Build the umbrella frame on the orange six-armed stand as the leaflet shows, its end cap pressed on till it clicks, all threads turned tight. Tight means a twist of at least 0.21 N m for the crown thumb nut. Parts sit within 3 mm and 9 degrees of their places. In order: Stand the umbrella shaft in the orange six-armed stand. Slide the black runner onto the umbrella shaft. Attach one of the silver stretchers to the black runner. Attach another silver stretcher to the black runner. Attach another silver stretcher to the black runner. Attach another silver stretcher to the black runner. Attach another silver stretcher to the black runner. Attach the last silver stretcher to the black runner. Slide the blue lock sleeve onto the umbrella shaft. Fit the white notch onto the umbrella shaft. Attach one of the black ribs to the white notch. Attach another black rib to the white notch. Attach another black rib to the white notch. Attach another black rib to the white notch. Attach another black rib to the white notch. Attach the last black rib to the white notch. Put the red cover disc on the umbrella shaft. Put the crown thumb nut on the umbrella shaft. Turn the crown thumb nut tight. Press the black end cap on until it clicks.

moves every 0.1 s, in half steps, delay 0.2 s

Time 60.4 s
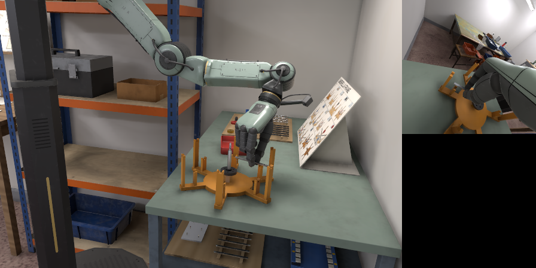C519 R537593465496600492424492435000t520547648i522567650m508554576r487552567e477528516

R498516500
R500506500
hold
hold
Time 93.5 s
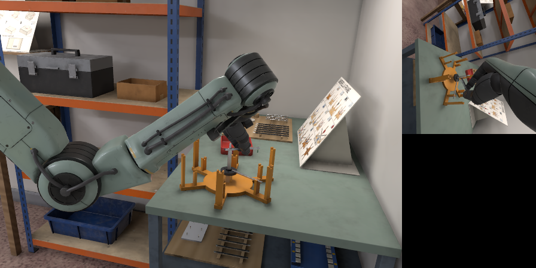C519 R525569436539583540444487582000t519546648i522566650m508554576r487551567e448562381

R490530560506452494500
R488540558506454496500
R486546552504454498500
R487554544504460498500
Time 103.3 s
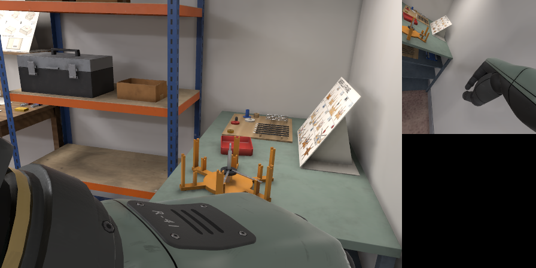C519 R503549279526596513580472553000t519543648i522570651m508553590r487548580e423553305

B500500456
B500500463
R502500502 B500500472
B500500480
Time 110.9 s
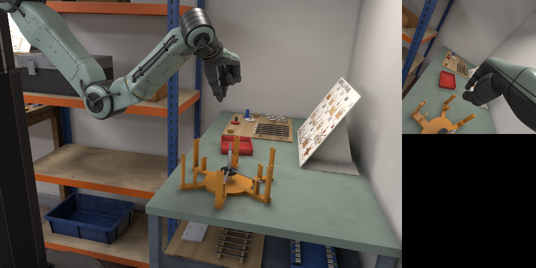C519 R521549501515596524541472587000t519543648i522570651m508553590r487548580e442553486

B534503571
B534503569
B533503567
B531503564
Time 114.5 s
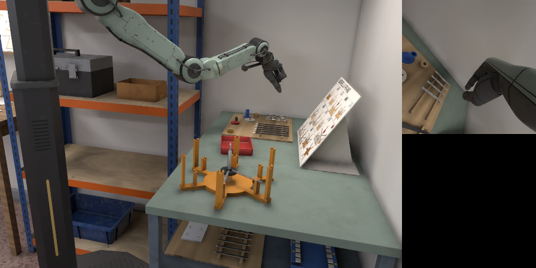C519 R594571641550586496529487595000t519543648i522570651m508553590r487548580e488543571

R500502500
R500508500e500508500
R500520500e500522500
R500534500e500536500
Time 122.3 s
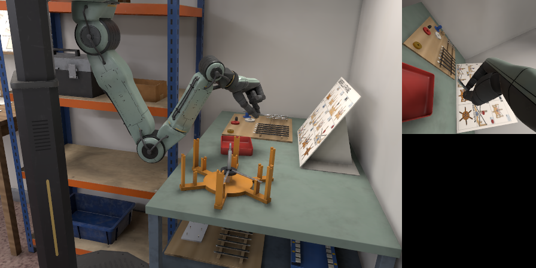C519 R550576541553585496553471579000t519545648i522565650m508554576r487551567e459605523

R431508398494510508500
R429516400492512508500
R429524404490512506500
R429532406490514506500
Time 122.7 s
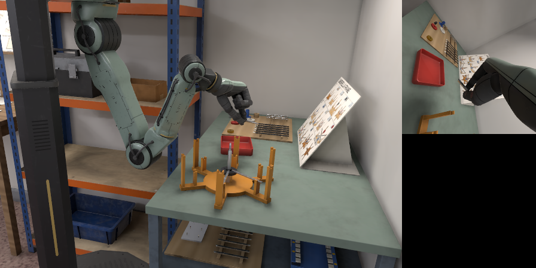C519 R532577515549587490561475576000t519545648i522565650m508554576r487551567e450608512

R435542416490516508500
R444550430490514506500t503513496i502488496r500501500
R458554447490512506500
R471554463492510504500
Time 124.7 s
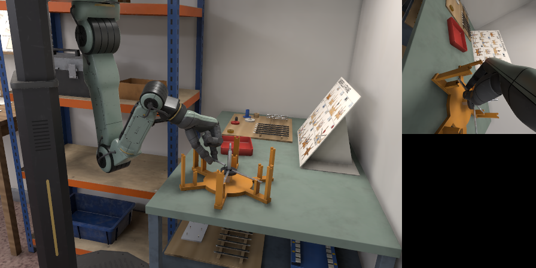C519 R510599488540587471574488566000t520546648i522566651m508554576r487552567e425614520

R500504502
R500504502
hold
hold
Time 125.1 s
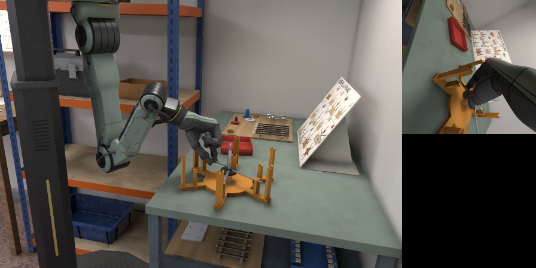C519 R510600488540587471574488566000t520546648i522566651m508554576r487552567e425614521

hold
R500500500
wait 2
R500504500
R500506500
R500506500
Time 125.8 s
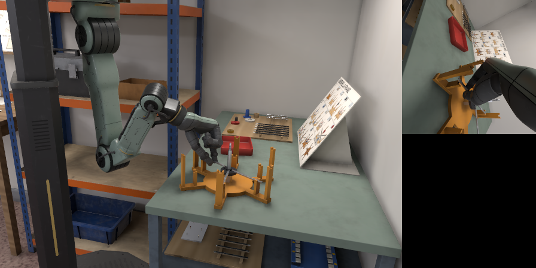C519 R511600488540587471574488566000t520546648i522566651m508554576r487552567e425614521

R500506500
hold
hold
hold
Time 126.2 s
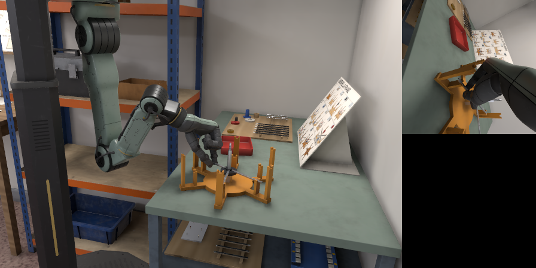C519 R511601488540587471574488566000t520546648i522566651m508554576r487552567e424614522

Rt501506498i501494498
Rt501500500i500499500
Rt500499500i500501500
hold
Rt500499500i500501500
Ri500501500
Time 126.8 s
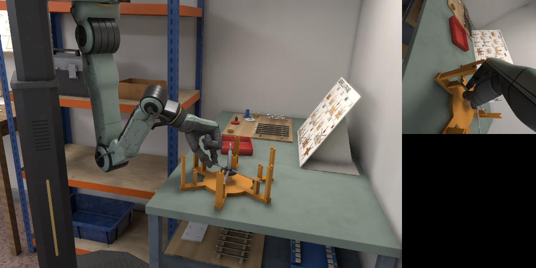C519 R511601488540587471574488566000t520544648i522567651m508554576r487552567e423614522

Rt500496500i499504500
Rt500497500
Ri499504500m500500502r500499502
Rm500499506r500497507
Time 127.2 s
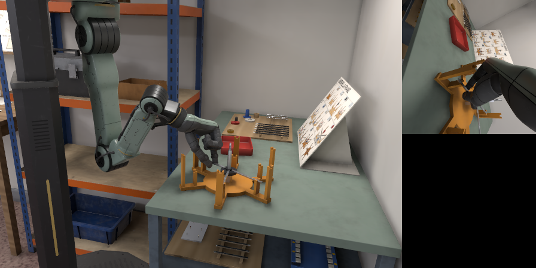C519 R511601488540587471574488566001t519541648i521569651m508554576r487552567e423614522

Rt500501500i500501499m500497507r500497508
Rm499499508r500498508
Rm499501505r500499505
Rm500501505r500500504
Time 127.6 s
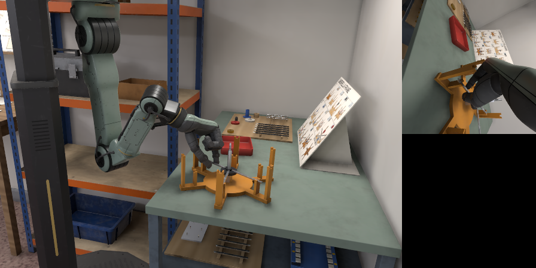C519 R511601488540587471574488566003t519540648i521572651m509552581r487549573e423614522

hold
R500486500t500502500i500498500m500500503
R500462500t500504499i500497499
R508444502500498498500t501513496i502488496m500500498r500500497
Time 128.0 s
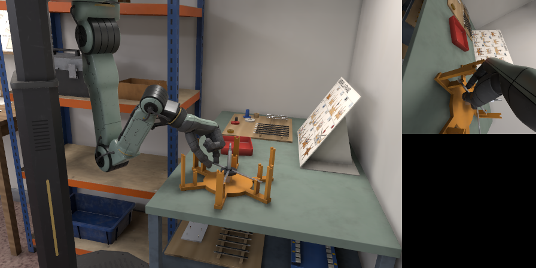C519 R510601488540587471574488566002t519541648i521572650m508552588r487548579e424614522

R522436507500494496500t500500501i500499500m500500501r500500501
R541436517500490496500t500503499i500497499m500500499r500500499
R565442534500486494500t501505499i501496499m500500496r500500496
R580452555500484494500t500497501i500503502m500500501r500500501
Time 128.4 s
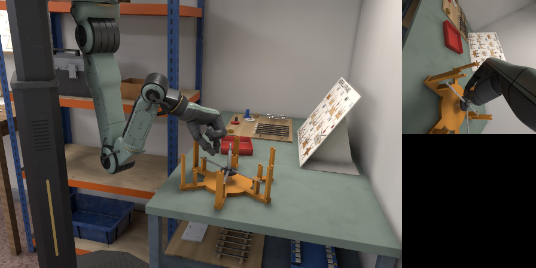C519 R514589490543586472572486568000t520547648i522566649m508552589r487548579e436611512

R586464573500482494500t500504499i500498500m500500501r500500501
R583476589500484494500t500495501i499504501m500500503r500500503
R577486598502488494500
R569494606500490494500m500500501r500500501
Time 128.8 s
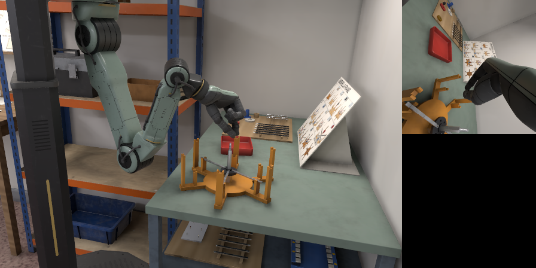C519 R530580500548584476564485575000t520547648i522567650m508552588r487548579e449607510

R563500612500492496500i500501501
R557504614500492498500
R552506616
R548508618500494500500
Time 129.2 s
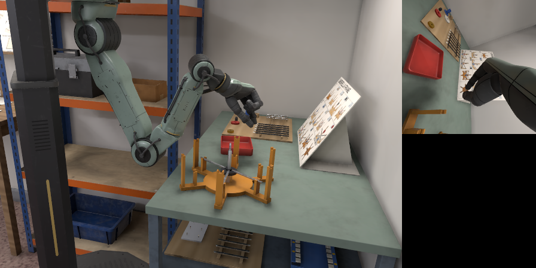C519 R548578527552583480557483580000t520543648i522570650m508552589r487548580e460605521

R544512619
R542514621500496500500
R540514621500494500500
R538516619498494500500
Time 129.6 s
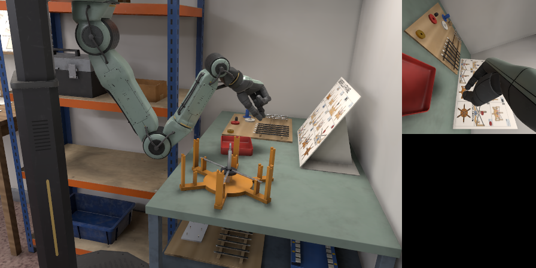C519 R559580553551584482555485582000t520543648i522569650m508552589r487548580e466602534

R538518619500496502500
R538518621500494502500
R538520621500494500500
R536520619500492500500
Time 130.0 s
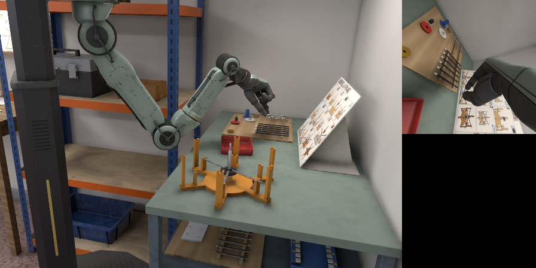C519 R567582576550585482552487584000t520543648i522569650m508552589r487548580e470599543

R536522619500492500500
R540524619502490500500
R540524617502488500500
R541526611502488500500
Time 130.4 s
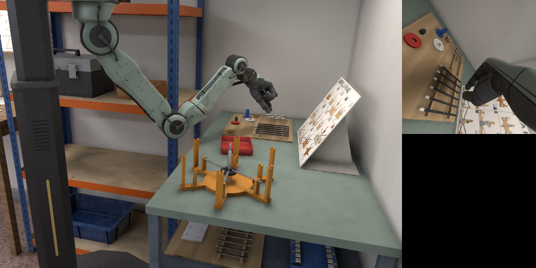C519 R577587606549586484548488587000t520543648i522569650m508552589r487548580e477589559

R541526603502488500500
R541526595502486498500
R537528583502486498500
R534530569504486498500
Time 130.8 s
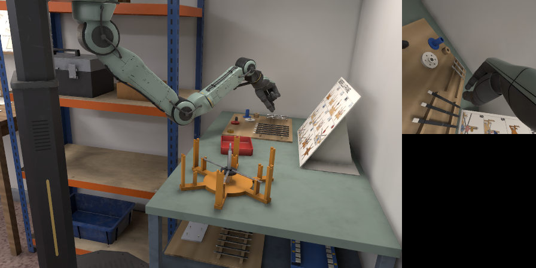C519 R585592628549586488541489590000t520543648i522569650m508552589r487548580e482581567

R530528555504488498500
R525526537504490498500
R515528520
R508528508502496498500
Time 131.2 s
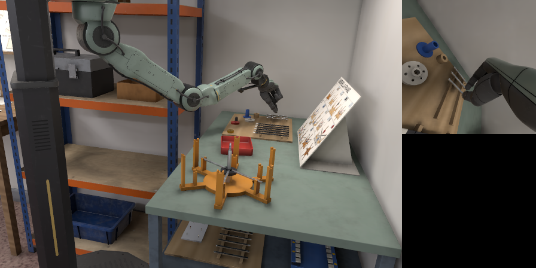C519 R593597645550587493533488594000t520543648i522569650m508552589r487548580e488570574

R504518500
R502506498
hold
hold
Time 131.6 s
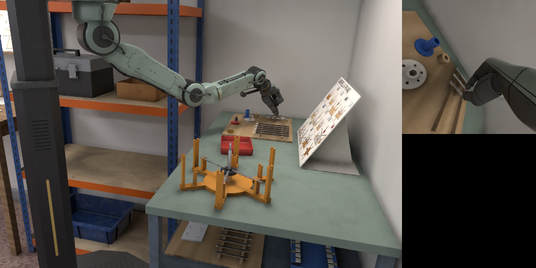C519 R596602648551586496529487595000t520543648i522569650m508552589r487548580e490567575

hold
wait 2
R500514498
R502528498
R502532500
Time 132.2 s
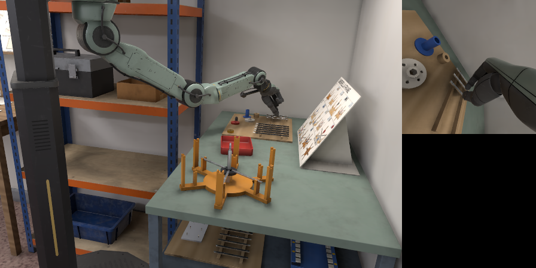C519 R596602648551586497529487595000t520543648i522569650m508552589r487548580e489567575

R500526500
R498514500
hold
R500500500
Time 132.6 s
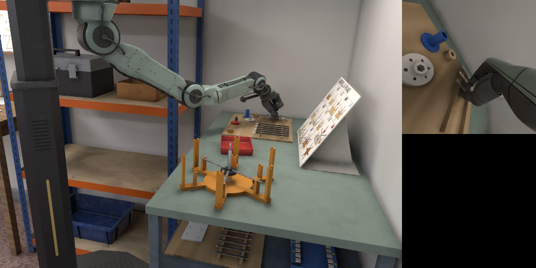C519 R596609648551586496529487595000t520543648i522569650m508552589r487548580e489568574

hold
Rt500501501i500498500
Rt500504500i501494500
hold
Rt500502499i500498499
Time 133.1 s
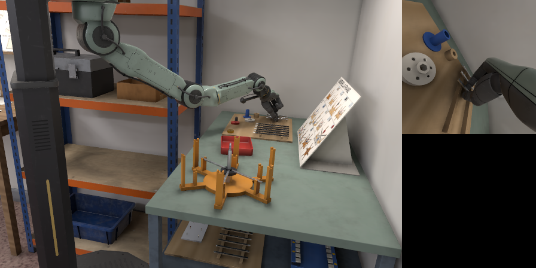C519 R596609648551586496529487595000t520544649i522569651m508552589r487548580e489568574

Rt501506498i501494497m500500499r500500499
Rt501511497i502489496m500500496r500500496
Rt501514496i502487495
Rt501513496m500500496r500500496
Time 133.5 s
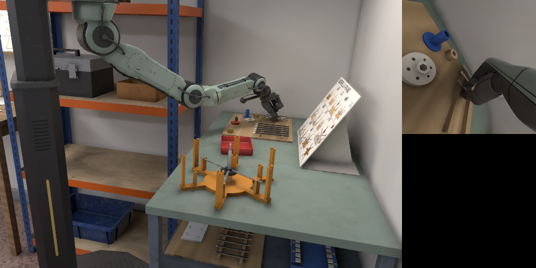C519 R596609648551586496529487595000t520545649i522566650m508553589r487548579e489568574

Rm500500496r500500497
Rm500500496r500500497
R500498500m500500496r500501497
R500492500
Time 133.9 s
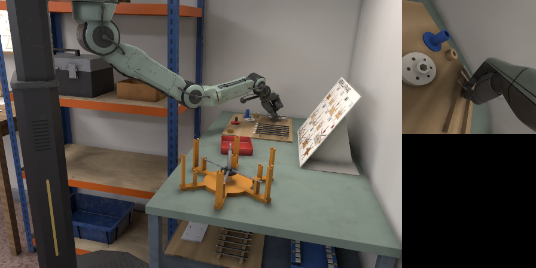C519 R596609648551586496529487595000t519546649i522566650m508553583r487549574e489568574

R500486500t502512496m500500496r500501497
R500480500
R500476500m500501497r500501497
R500474500
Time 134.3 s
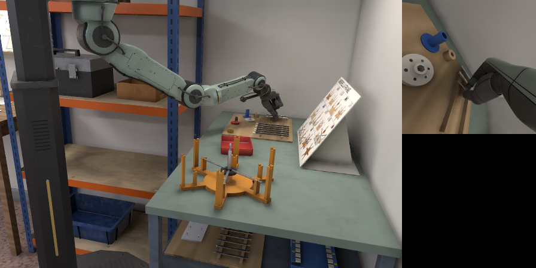C519 R596607648551586496529487595000t519546648i522566650m508553579r487550570e489568574

R500474500
R500480500m500500499r500501499
R500486500
hold
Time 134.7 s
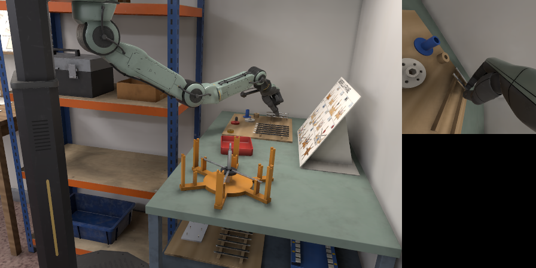C519 R596601648551586496529487595000t519546648i522566650m508554577r487551568e490567575

hold
hold
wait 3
R499486482502502504500
R495474460506506508500t503513496i502488496
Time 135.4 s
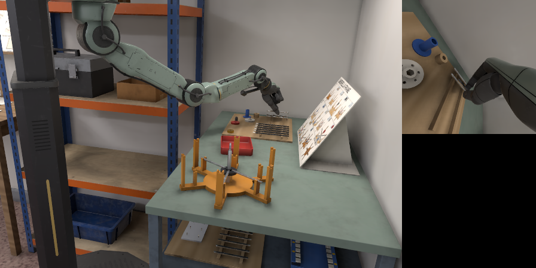C519 R596600648551586496529487595000t519546648i522566650m508554576r487551568e490566575

R492468434510512514500
R487464414511516518500
R483460401515520522500
R479462393517522525500
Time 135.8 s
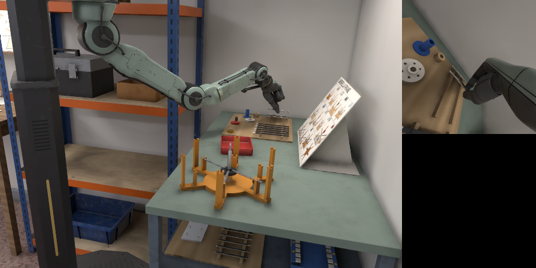C519 R594596640546589498534485593000t520546648i522566650m508554576r487551568e490570570

R475460391517522523500
R473460391517522523500
R475458393517522521500
R477458397517520519500
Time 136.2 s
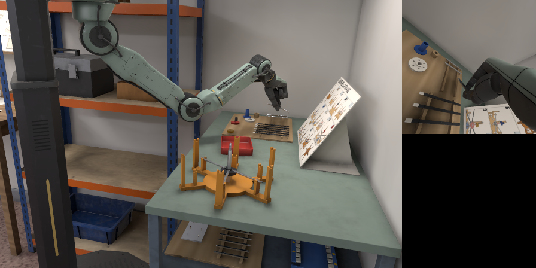C519 R588586614530595505553479582000t520546648i522566650m508554576r487551568e489580555

R479462405513518516500
R485464417512516514500
R488472432510512512500
R490478442508510510500
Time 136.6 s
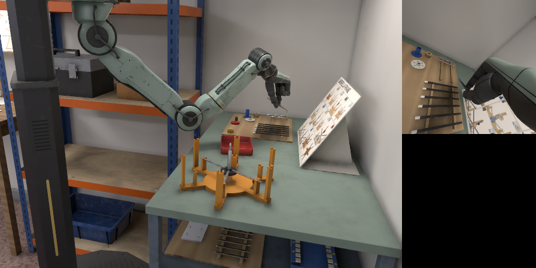C519 R582577593520597514567476570000t520546648i522566650m508554576r487551568e489583544

R493486456506506508500
R495494468504504504500
R498496484
R500500496
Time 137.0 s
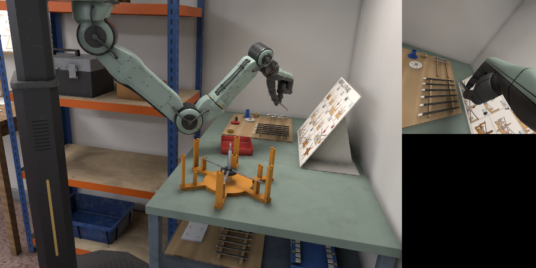C519 R580573583516597519573476564000t520546648i522566650m508554576r487551568e490583540

R500500500498500502500
hold
hold
hold
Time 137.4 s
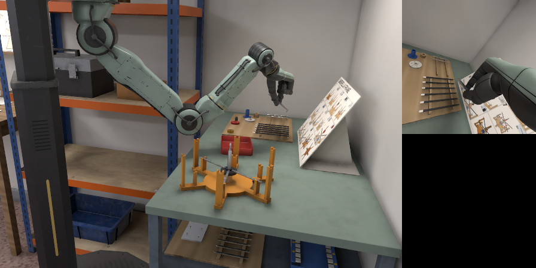C519 R580573580515597519573477564000t520546648i522566650m508554576r487551568e490583539

B496500501
B488500502
B480500503
B472500505
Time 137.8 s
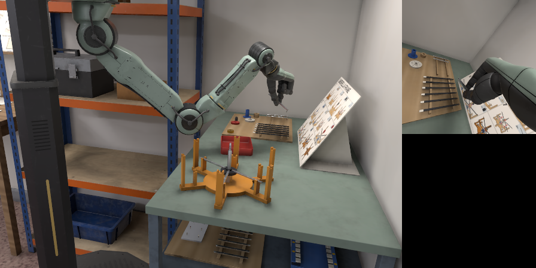C519 R579573580514597519573477564000t520546648i522566650m508554576r487551568e488583538

B465500507
B458500507
B453500508
B448499509
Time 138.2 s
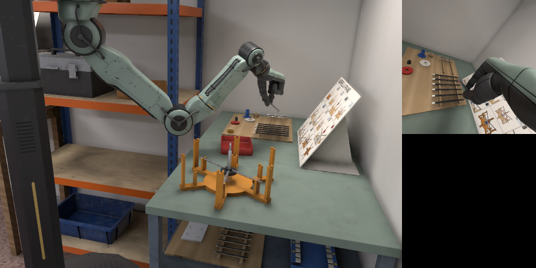C519 R566573577514597519572477565000t520546648i522566650m508554576r487551568e474583533

B444499510
B441499509
B439499509
B439499509
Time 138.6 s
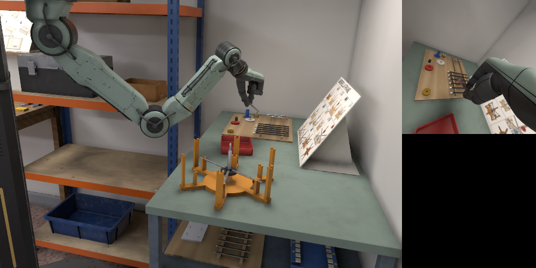C519 R543573571514597519571477567000t520546648i522566650m508554576r487551568e452583524

B440500509
B442500509
B445499510
B449499509
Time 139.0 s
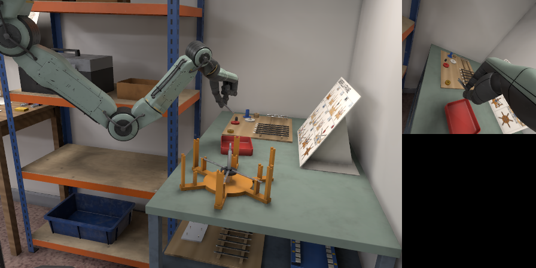C519 R517572563513597520569477569000t520546648i522566650m508554576r487551568e428583513

B454500506
B460500505
B466500506
B474500505
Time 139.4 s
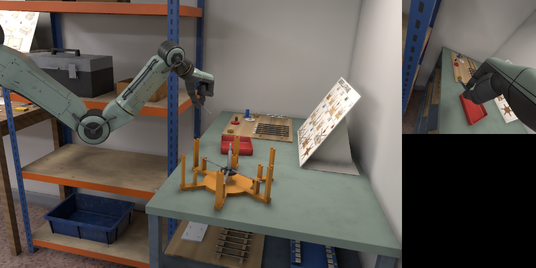C519 R498572557513597520567477570000t520546648i522566650m508554576r487551568e413583507

B482500503
B490500502
hold
hold
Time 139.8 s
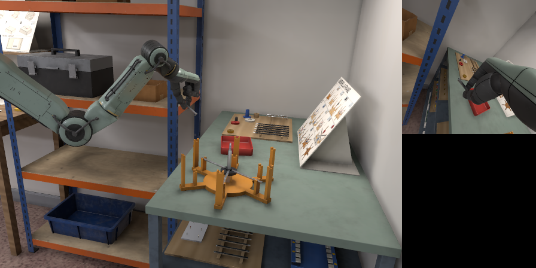C519 R486572553513597520566476571000t520546648i522566650m508554576r487551568e401583501

hold
hold
hold
R509492480498496498500
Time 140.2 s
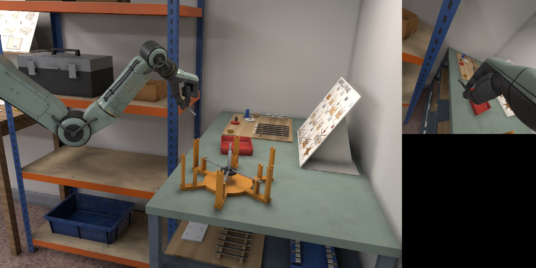C519 R486573553512597520566477572000t520546648i522566650m508554576r487551568e401583501

R517486461494490494500
R520490441490482492500
R512498428488476490500
R492502428488472486500
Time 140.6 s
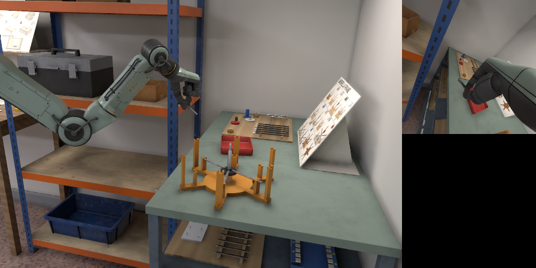C519 R488571547514597518561477576000t520546648i522566650m508554576r487551568e405580497

R474502433487470484500
R474502429486468486500
R487500418488466486500
R509504398490464484500
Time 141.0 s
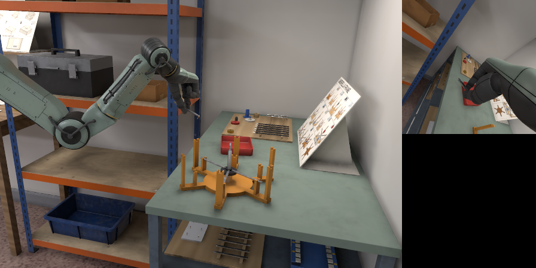C519 R486571531522597512540480589000t520546648i522566650m508554576r487551568e405581488

R528512385492464484500
R540520379494466484500
R546526381494468484500
R548532387494472484500
